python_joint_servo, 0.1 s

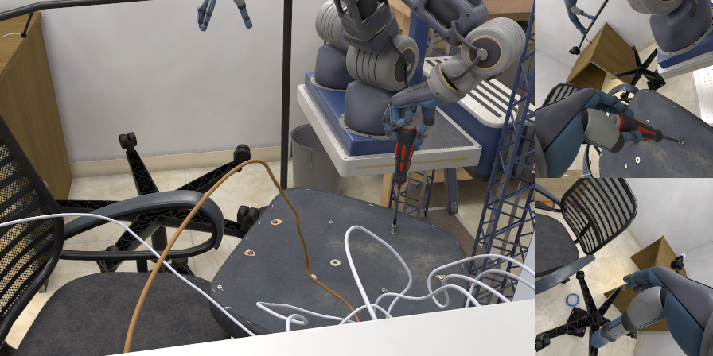R joints -18 -14 11 132 -28 32 50, 521 7 952, 0 0 -100, 100 0 0, 81, tips 13 -10 103, 18 89 104, 3 90 105, -11 90 102. L joints 33 36 -77 120 -137 -98 0, 260 425 861, 3 -2 -100, -67 74 -4, 20, tips 12 -20 104, 20 -52 104, 4 -55 105, -8 -37 47. Torso joints 360. Camera 650 1224 1289, -16 -84 -51, -98 18 1
right.servo_j([-0.312, -0.243, 0.193, 2.302, -0.494, 0.557, 0.866])
right.gripper.move(0.081)
right.move_thumb(0.013, -0.010, 0.103)
right.move_index(0.018, 0.089, 0.104)
right.move_middle(0.003, 0.090, 0.105)
right.move_ring(-0.011, 0.090, 0.102)
left.servo_j([0.575, 0.629, -1.341, 2.087, -2.396, -1.714, 0.007])
left.gripper.move(0.020)
left.move_thumb(0.012, -0.020, 0.104)
left.move_index(0.020, -0.052, 0.104)
left.move_middle(0.004, -0.055, 0.105)
left.move_ring(-0.008, -0.037, 0.047)
torso.move(0.360)

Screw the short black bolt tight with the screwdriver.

right.servo_j([-0.313, -0.244, 0.193, 2.300, -0.492, 0.560, 0.864])
left.servo_j([0.542, 0.628, -1.231, 1.998, -2.640, -1.696, -0.271])
left.gripper.move(0.005)
left.move_thumb(0.009, -0.042, 0.097)
left.move_index(0.019, -0.048, 0.104)
left.move_middle(0.005, -0.039, 0.098)
left.move_ring(-0.008, -0.036, 0.047)
